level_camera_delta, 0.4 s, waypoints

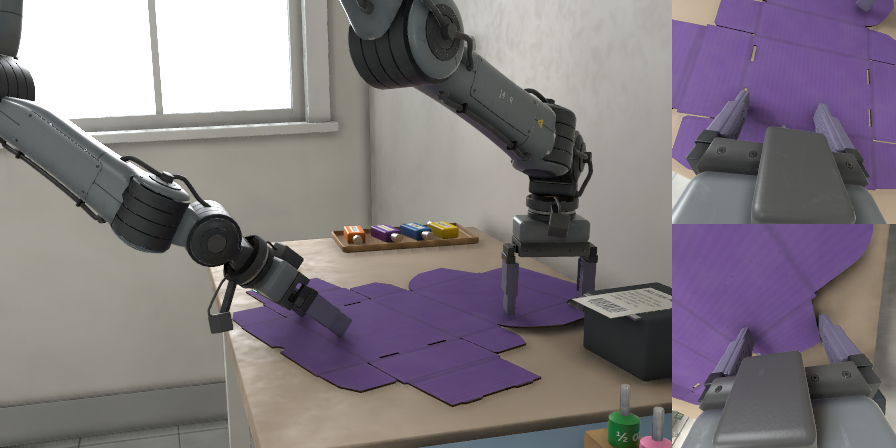R 285 359 1095, -2 100 1, 100 2 3, 94. L -33 361 1080, 64 66 39, 52 0 -85, 94. Base. Camera 1182, -1 21 98, 100 3 0

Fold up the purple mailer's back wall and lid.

R490477494482491502499 L493513500499500503500 B500500500
